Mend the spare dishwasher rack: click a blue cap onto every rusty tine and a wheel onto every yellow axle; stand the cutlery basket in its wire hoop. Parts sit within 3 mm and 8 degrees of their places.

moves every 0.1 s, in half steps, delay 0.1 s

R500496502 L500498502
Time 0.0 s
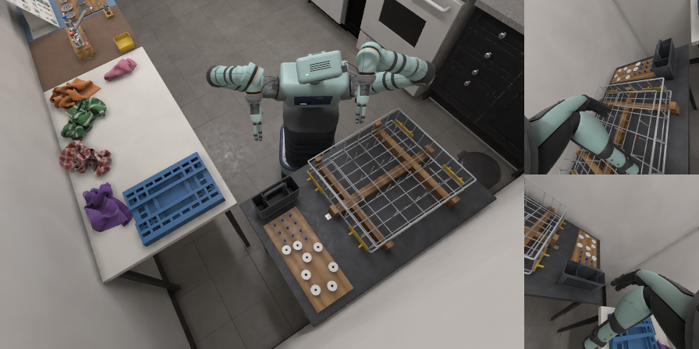C563 R474733417500600500494500400081t513490603i520589604m505590605e428727485 L569734431500600500506500600081t513510603i518411604m503410605e635726467

hold
Ri501500500
R501498504m501500500 L501496504
Ri502500500m502500500
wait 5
R501492504 L501492504
R501482506498500500500e502488500 L501482506e502484508
R502470508e500476502 L502472508498500500500e504468518
R502460510e503462505 L500462510e504456520
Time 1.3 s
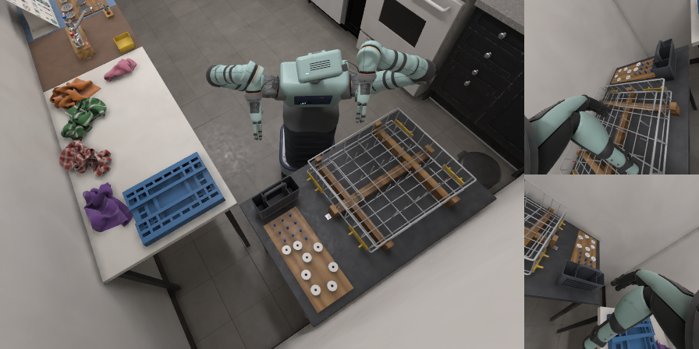C563 R474731417500600499494499400081t513490603i520589604m505590605e429726485 L569732431500600500506500600081t513510603i518411604m503410605e634725468

R502454508e505454507 L502454510498500500500e502450518
R501448504e508448509 L501448506e498446519
R500446502498500500500e509448506 L500446502e495446517
R500452502e507452507 L500452500e496450513
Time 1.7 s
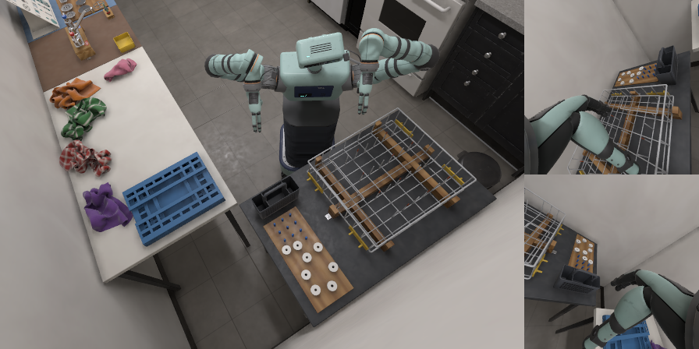C563 R474720419500600499494499400081t513490603i520589604m505590605e430716487 L569721433500600499506501600081t513510603i518411604m503410605e635713474

R500454500e507452507 L500454500e498452513
R500458502e505454507 L500460502e500454512
R500458502e505454507 L500460502e500454512
R500456502e507454507 L500456502e498454511
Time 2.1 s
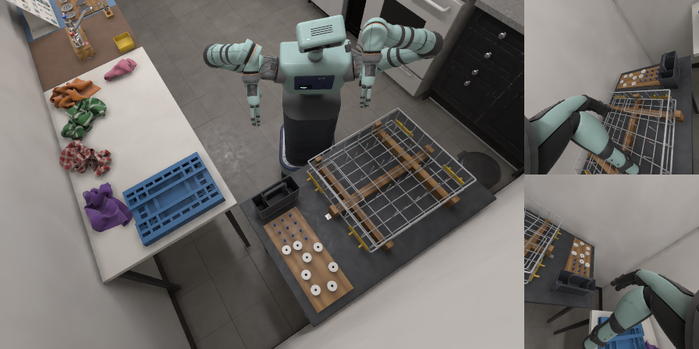C563 R474711419500600499494499400081t513490603i520589604m505590605e431705490 L569712432500600499506501600081t513510603i518411604m503410605e634702477

R500460502e505456505 L500458502e498456509
R500460500e507456505 L500460502e498456509
R500456500e509454504 L500456500e498456509
R500460502e507456505 L502458500e498456509
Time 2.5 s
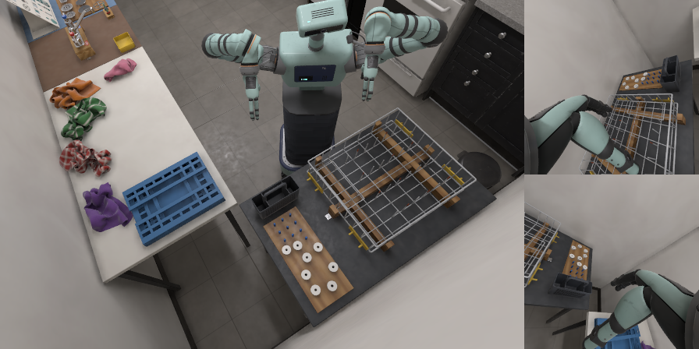C563 R474702418500600499494499400081t513490603i520589604m505590605e432695492 L569702432500600499506501600081t513510603i518411604m503410605e634692480

R500460502500500500500e507456505 L500460502e498456509
R500458502e509456502 L500460502e498458509
R500458500e509458502 L500458502e497458507
R500458500e509458502 L500458500e495458505
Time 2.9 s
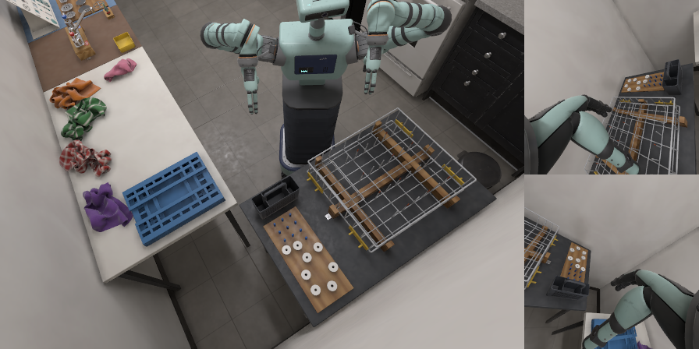C563 R474693418500600499494499400081t513490603i520589604m505590605e434685493 L569694432500600499506501600081t513510603i518411604m503410605e634682483

R500458500500500500500e509458502 L502458500500500500500e495458505
R500460500e509458502 L502460500e495458505
R500462500e507460503 L500460500e495460505
R500464500500500500500e506460501 L500462500500500500500e496462503
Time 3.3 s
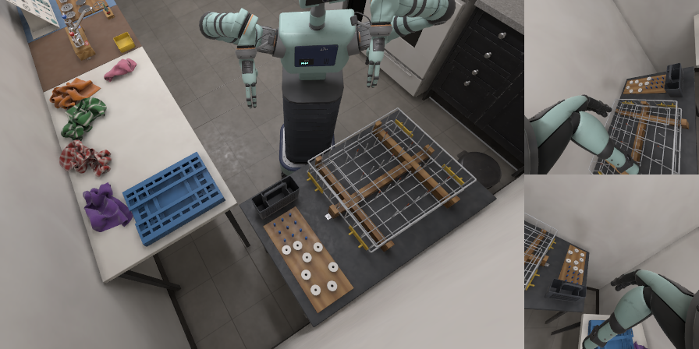C563 R474684418500600499494499400081t513490603i520589604m505590605e435675495 L569685432500600500506500600081t513510603i518411604m503410605e633672485

R502466500e507458503 L500466500e498462502
R502472500e503460505 L500472500e501464504
R500482500500500500500e502474502 L500482500e500476502
Re502490500
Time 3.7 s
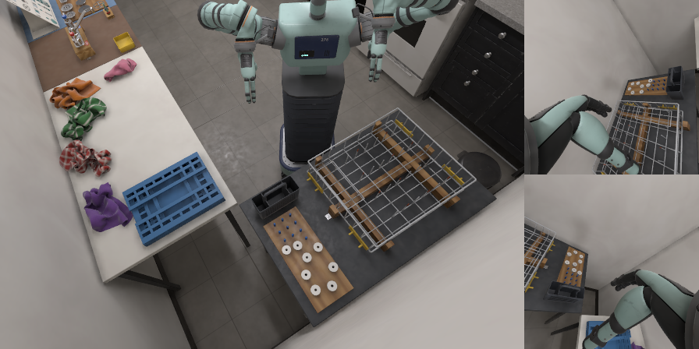C563 R474678417500600500494500400081t513490603i520589604m505590605e436666496 L569679431500600500506500600081t513510603i518411604m503410605e633664486

hold
hold
hold
L501494504500500500500
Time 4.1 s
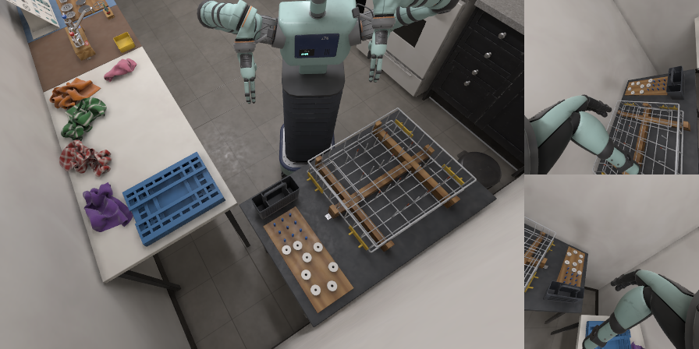C563 R474678417500600500494500400081t513490603i520589604m505590605e436665496 L569679430500600500506500600081t513510603i518411604m503410605e633663486

R501494506
B504500507
L501496504 B513500521
B523500537
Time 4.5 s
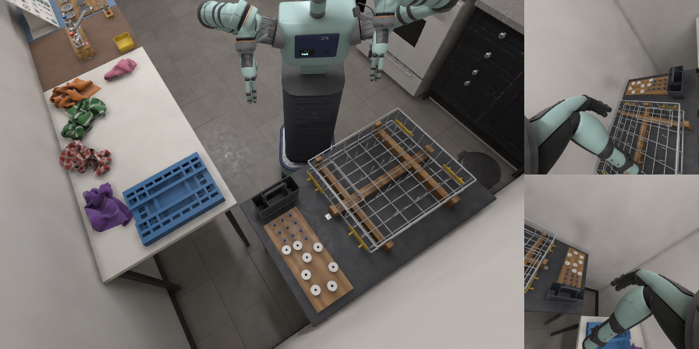C563 R477677415500600499496499400081t513490603i520589604m505590605e437665491 L572678431500600499503501600081t513510603i518411604m503410605e634663486

R504502487502500500500 B531501551
B537502561
B541502567
B542502568
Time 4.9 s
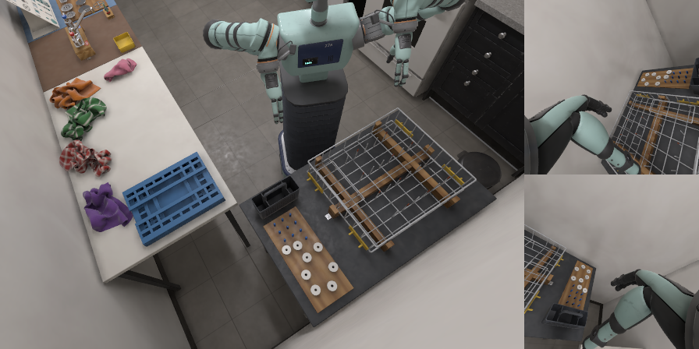C563 R497679392500600500511500401081t513490603i520589604m505590605e445665468 L588679422500600500488500599081t513510603i518411604m503410605e640663487

B540502566
B535502559
B529501549
B521501535
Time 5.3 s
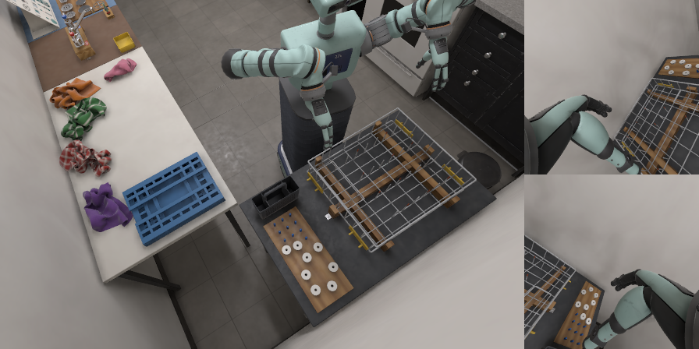C563 R527679369500600500530500405081t513490603i520589604m505590605e461665434 L611679417500600500470500595081t513510603i518411604m503410605e649662492

B511500519
hold
hold
hold
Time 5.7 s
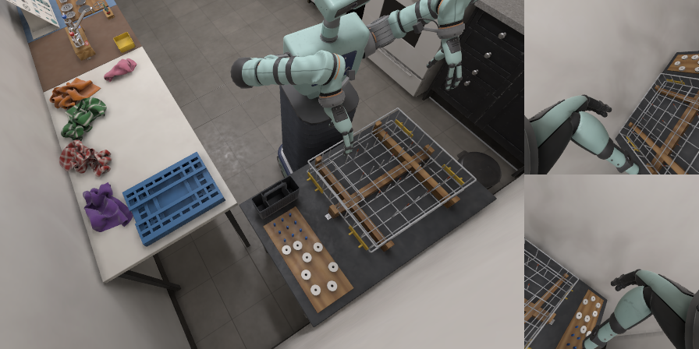C563 R536678366500600500535500406081t513490603i520589604m505590605e468665423 L617679417500600500465500594081t513510603i518411604m503410605e652662494

hold
hold
hold
hold
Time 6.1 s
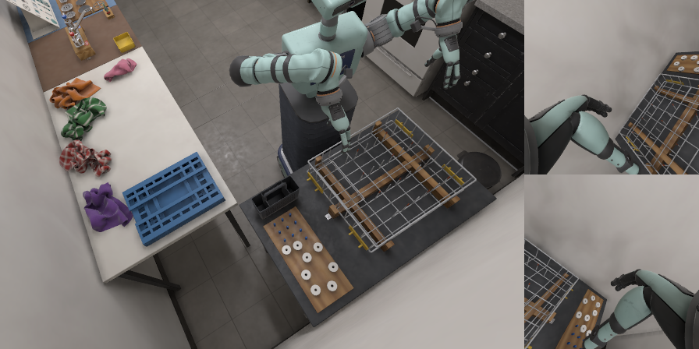C563 R535678366500600500535500406081t513490603i520589604m505590605e469665423 L616679417500600500465500594081t513510603i518411604m503410605e652662493

hold
hold
hold
R500504502 L500502502
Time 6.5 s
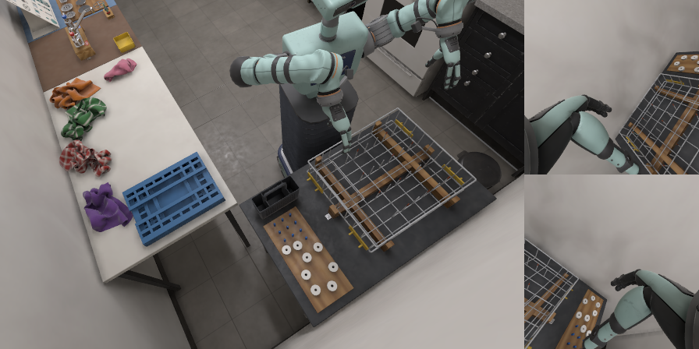C563 R535678366500600500535500406081t513490603i520589604m505590605e469665423 L616679417500600500465500594081t513510603i518411604m503410605e652662494

R502518498e504522491 L502518498e502520491
R502528498e504536487 L502528498e502532491
R500526498e502536489 L502526500e503532493
R499506504e501518496 L499508504e502516498
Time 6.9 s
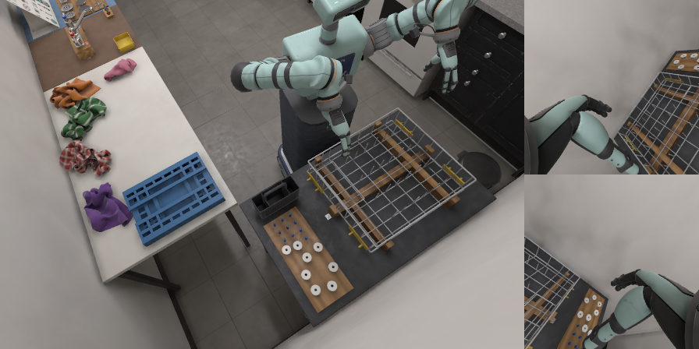C563 R535683365500600500535500406081t513490603i520589604m505590605e469669421 L617684417500600500465500594081t513510603i518411604m503410605e653666493

hold
hold
hold
R498498502
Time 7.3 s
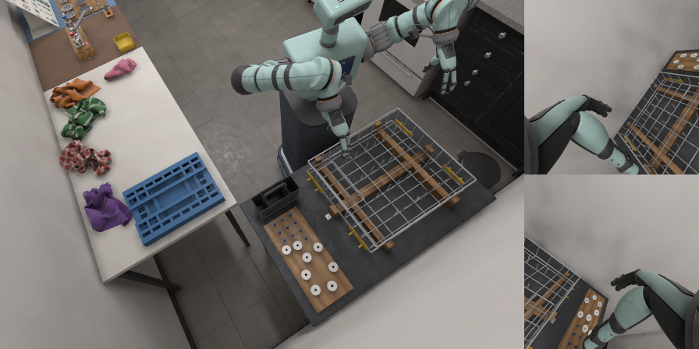C563 R535683366500600500535500406081t513490603i520589604m505590605e468672421 L616684417500600500465500594081t513510603i518411604m503410605e653668493

L500498500
R502500500
R507502503503502495500
R516504507506502489500
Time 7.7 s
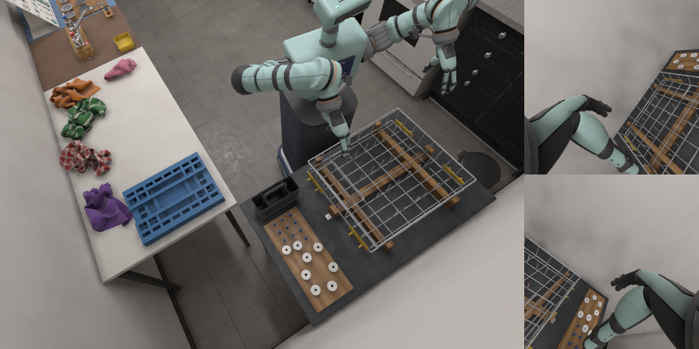C563 R535684366501600500535500406081t513490603i520589604m505590605e468672421 L616684417500600500465500594081t513510603i518411604m503410605e653668493

R524508509511504482500e503506493
R533512512515506475500e505504493
R543516512520510469500e504508491
R552518514527514462500e506512487
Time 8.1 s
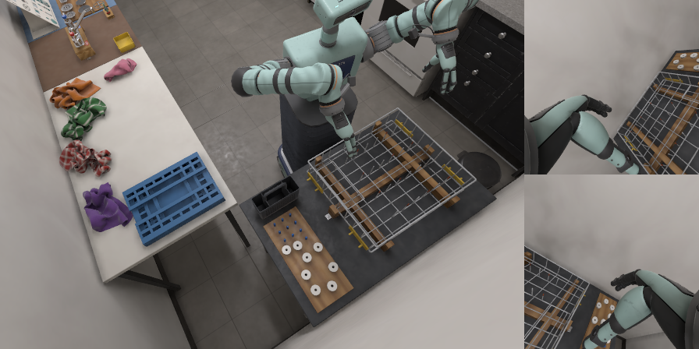C563 R542687368516598510531504405081t513490603i520589604m505590605e468673420 L616684417500600500465500594081t513510603i518411604m503410605e653668493

R560516517536516454500e505516485
R565512520543520449500e505518483
R568506523554526444500e505520483
R570500523566530440500e504522481
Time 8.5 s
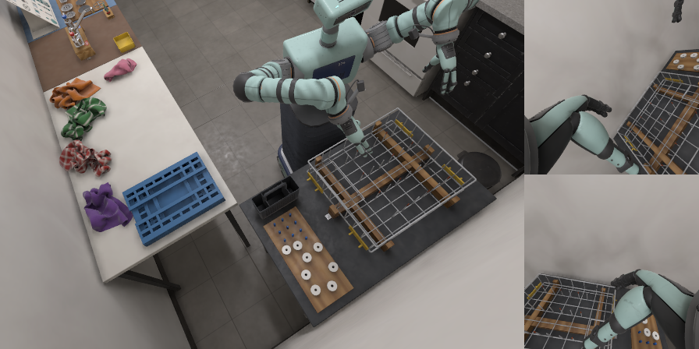C563 R559690373556575535521528406081t513490603i520589604m505590605e470676416 L616684417500600500465500594081t513510603i518411604m503410605e653668493

R571492519575536438500e506526478
R567482509587542436500e506528478
R559478498599546435500e504530479
R549474482612548437500e506530478
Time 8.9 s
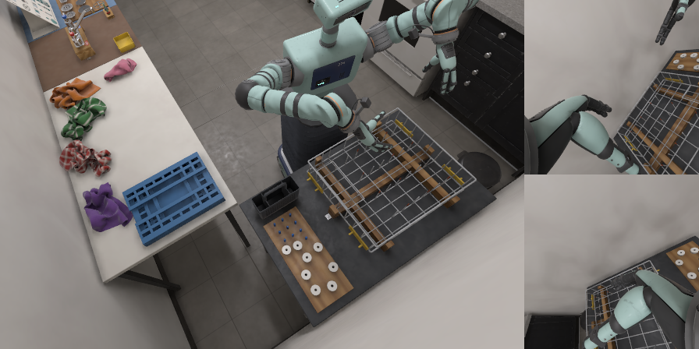C563 R574686375587523543518567428081t513490603i520589604m505590605e470680413 L616684417500600500465500594081t513510603i518411604m503410605e653668493

R537472462624550437500e506532478
R525476442632552437500e508534478
R512486426639554438500e508532480
R501502412642554437500e509532482
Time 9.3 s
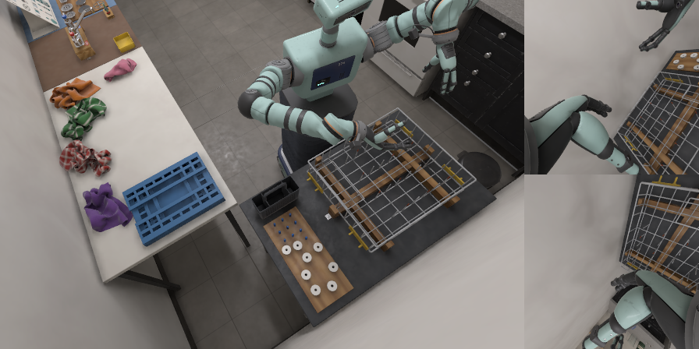C563 R581679363590457493543590499081t513490603i520589604m505590605e472687409 L616684417500600500465500594081t513510603i518411604m503410605e653668493

R489522406646552436500
R479542404648552434500
R472562410646554432500
R468584421641554431500
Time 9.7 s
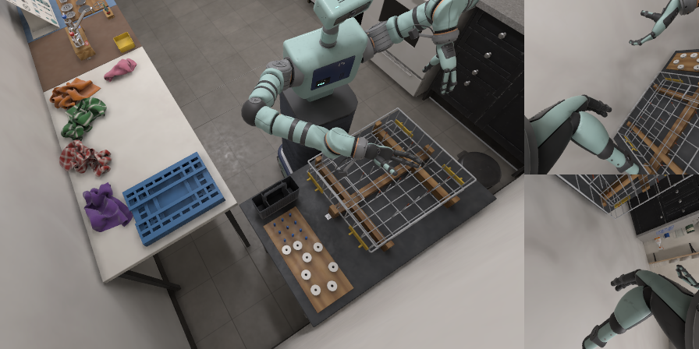C563 R577687339551476418585527545081t513490603i520589604m505590605e474693405 L616684417500600500465500594081t513510603i518411604m503410605e653668493

R465602436637558430500e519532482
R464614452633560431500e518526486
R462618473625564432500e516522489
R464624493616568438500e516526489
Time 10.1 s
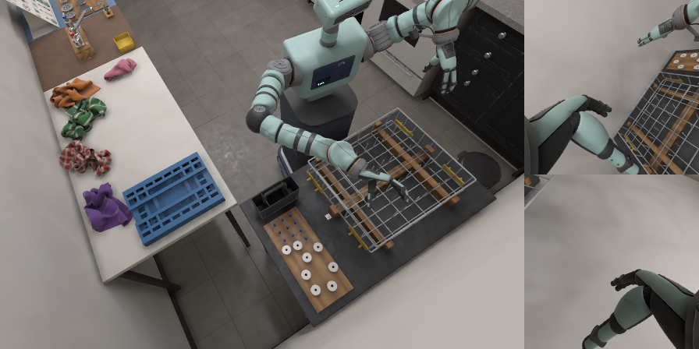C563 R568716325517561422584450479081t513490603i520589604m505590605e477700402 L616684417500600500465500594081t513510603i518411604m503410605e653668493

R463624507608572446500
R462618522599576456500
R456606533586576471500
R447590539569570488500
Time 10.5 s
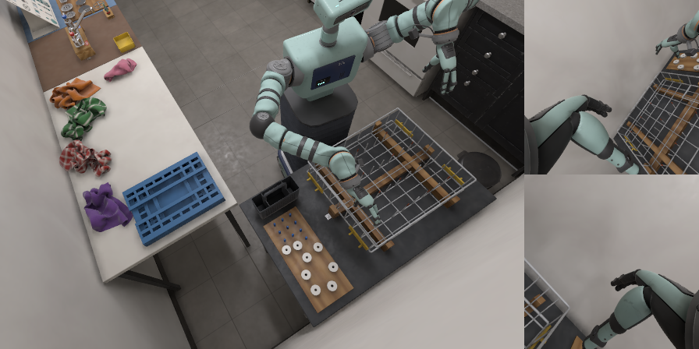C563 R560741329515594470542466416081t513490603i520589604m505590605e479705400 L616684417500600500465500594081t513510603i518411604m503410605e653668493

R438566537548558507500e505512497
R431538530531542522500e504508497
R429516522517526533500e502500500
R432500516508514539500e504496499
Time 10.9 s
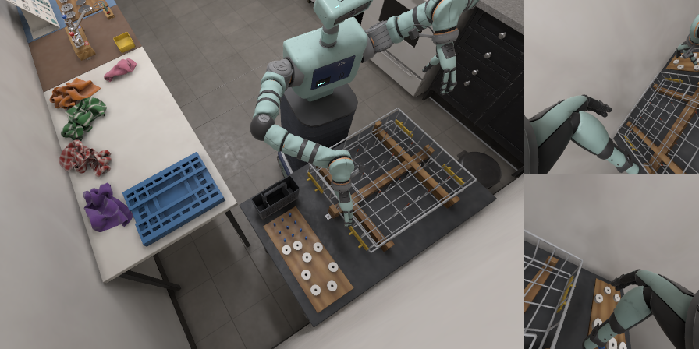C563 R546755337501600498505498400081t513490603i520589604m505590605e479707400 L616684417500600500465500594081t513510603i518411604m503410605e653668493

R437488511502506538500e498492502
R446482505499502535500e498494502
R456478503500500531500e502492502
R466484505501498524500e504498499
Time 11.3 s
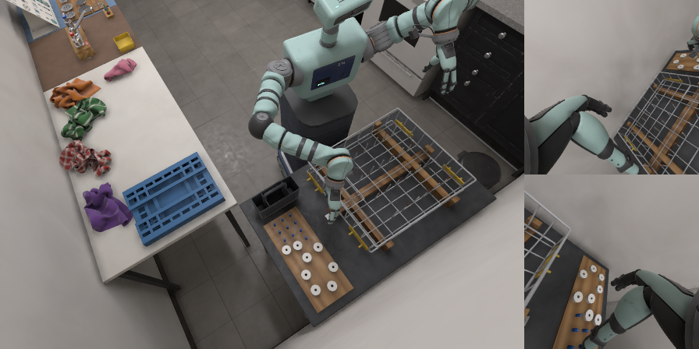C563 R532753339475597500501500400081t513490603i520589604m505590605e478705400 L616684417500600500465500594081t513510603i518411604m503410605e653668493

R478488502499498515500
R488492502499500506500
hold
hold
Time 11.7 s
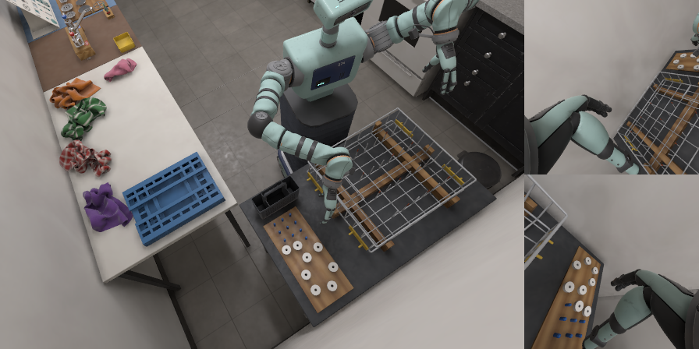C563 R528752339466594500501500400081t513490603i520589604m505590605e477704400 L616684417500600500465500594081t513510603i518411604m503410605e653668493

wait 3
R501494504
hold
hold
R496502501t500501500i500496501m500498500
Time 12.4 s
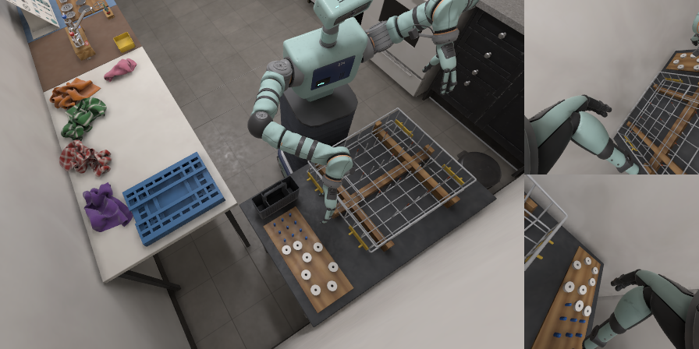C563 R528751339466594500501500400081t513490603i520589604m505590605e477704400 L616684417500600500465500594081t513510603i518411604m503410605e653668493

R494508499t500507501i500490501m500493500
R493516495t500511501i500486501m500488500
R491522494t500515501i500488500m500488500
R488528490498500502500t500513500i500489500m500488500
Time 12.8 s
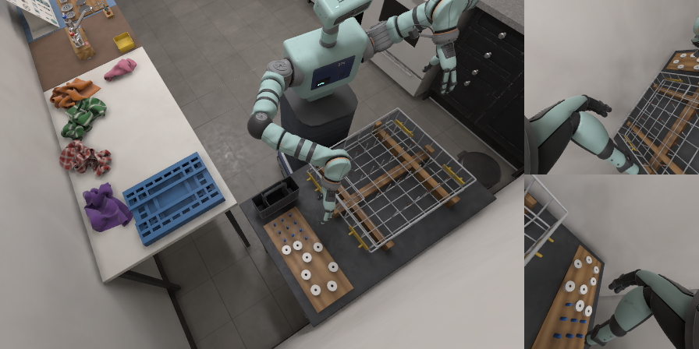C563 R527754338466594500501500400069t513498604i520577606m505581605e477706400 L616684417500600500465500594081t513510603i518411604m503410605e653668493

R485532489t500512500i500489500m500488500
R485536489t500512500i500488500m500488500
R484538489t500513500i500489500m500488500
R483538487t500511500i500492500m500488500
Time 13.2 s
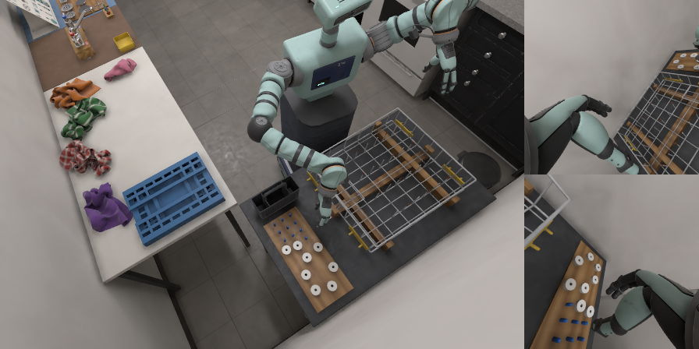C563 R524762335465594500501500400041t513512605i520564606m505567605e476710400 L616684417500600500465500594081t513510603i518411604m503410605e653668493

R483538487t500509500i500494500m500495500
R483538487t500503500i500496500m500495500
R484540489i500499500m500499500
R483538487t501513496i499492498m500491497
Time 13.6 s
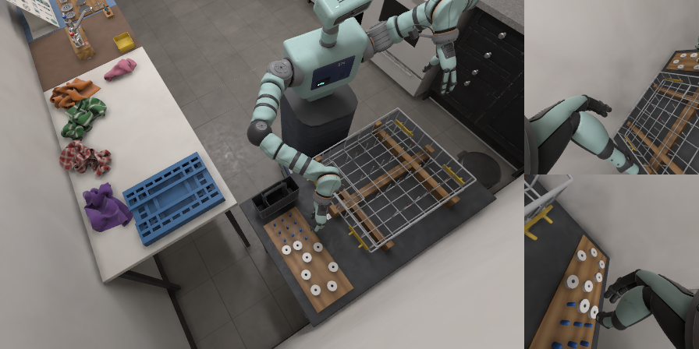C563 R520772332465594500501500400024t513521605i520556606m505558605e475715399 L616684417500600500465500594081t513510603i518411604m503410605e653668493

R485538487t500502500i500499500m500498500
R485538489t501512497i499493498m500494498
R485538489t499495501i501503500m500502501
R486536491
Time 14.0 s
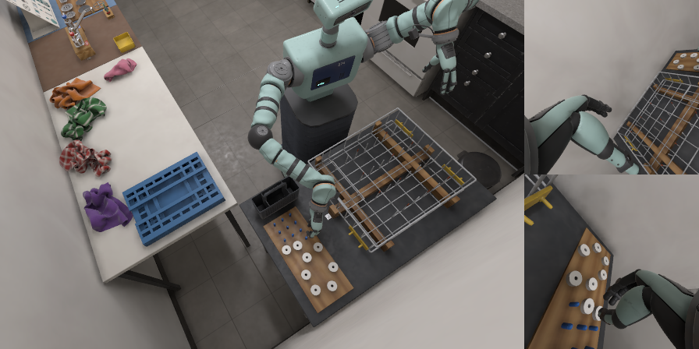C563 R517781328465594500501500400011t513529603i519552604m505553604e475720399 L616684417500600500465500594081t513510603i518411604m503410605e653668493

R489532494i501504501
R493528495
R495526497
R498526500
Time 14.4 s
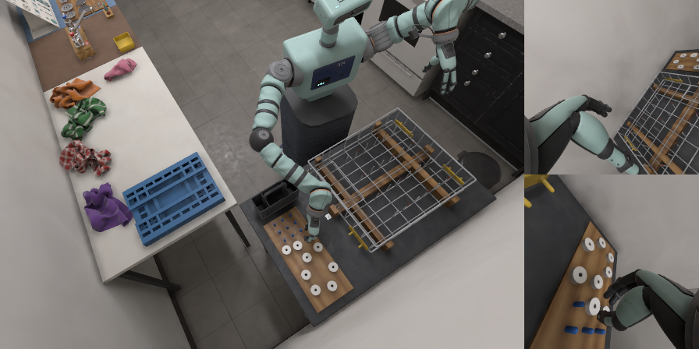C563 R515789326465594500501500400020t512523604i520555605m505555605e476725398 L616684417500600500465500594081t513510603i518411604m503410605e653668493

R498522502
R498518502
R500512502
R500504502
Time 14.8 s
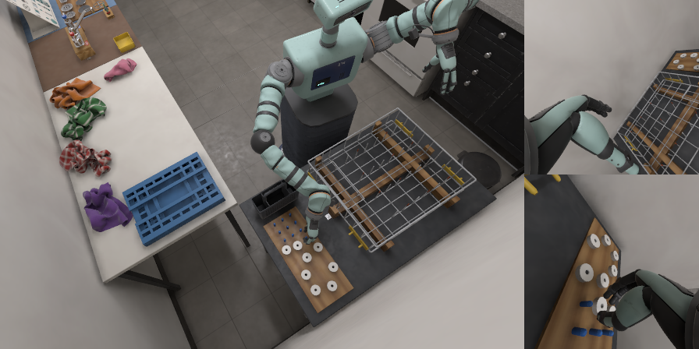C563 R515794326465594500501500400020t512523604i520555605m505555605e477728398 L616684417500600500465500594081t513510603i518411604m503410605e653668493

hold
hold
R500504502
R500514500
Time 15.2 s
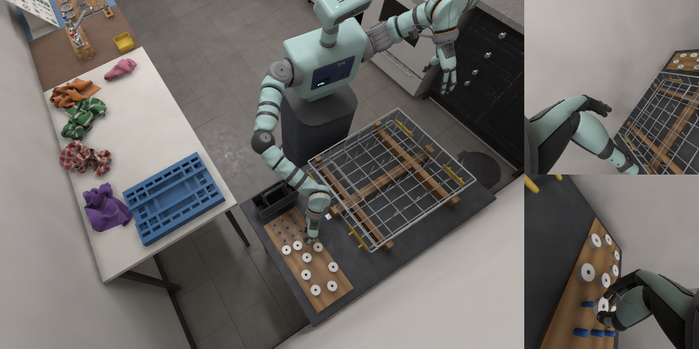C563 R515795326465594499501500400020t512523604i520555605m505555605e477729398 L616684417500600500465500594081t513510603i518411604m503410605e653668493

R500520500
R500522502
R500522502e512510500
R500518502t500502500i500498500m500498500
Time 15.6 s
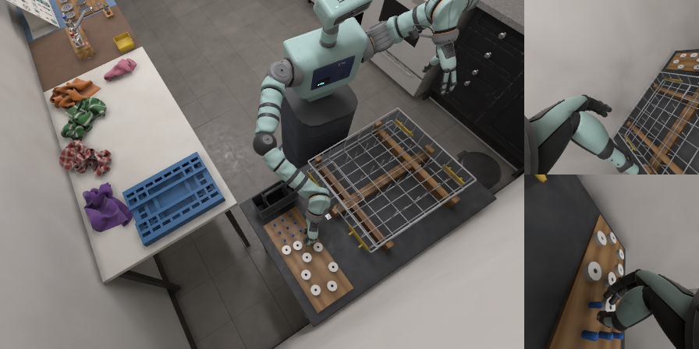C563 R515801326465594500501500400020t512523604i520555605m505555605e479732398 L616684417500600500465500594081t513510603i518411604m503410605e653668493

R500510502t500504500i500495500m500496500
R498504502m500496500
Rt500504500i500495500m500496500
Rt500503500i500495500m500496500
